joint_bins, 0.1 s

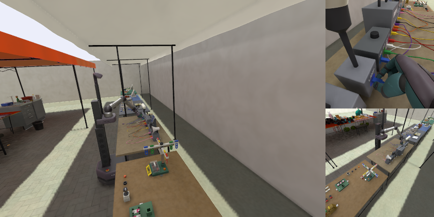R joints -45 74 2 59 124 -70 2, 603 309 55, 60 -2 -80, -3 -100 0, 0, tips 15 38 124, 16 58 125, 7 45 62, -10 43 56, -22 42 51. Torso joints 745. Base. Camera 266 -2136 882, 28 92 -27, 95 -31 -5

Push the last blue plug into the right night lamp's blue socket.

128 128 128 128 128 128 128 0 128 128 128 128 128 128 128 128 128 128 128 128 128 128 128 128 128 128 128
